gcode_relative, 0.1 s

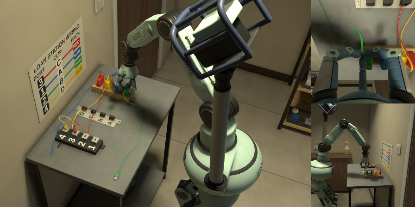R 448 -171 97, 0 15 -99, 86 -51 -8, 10, tips 0 -14 132, 12 6 132, -11 6 132. Base. Camera -129 1140 1435, 22 -67 -70, -93 -36 5

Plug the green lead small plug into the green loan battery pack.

G91 G1 X5.7 Y-0.4 Z-2.0 A0.0 B0.0 C0.0 S6.2
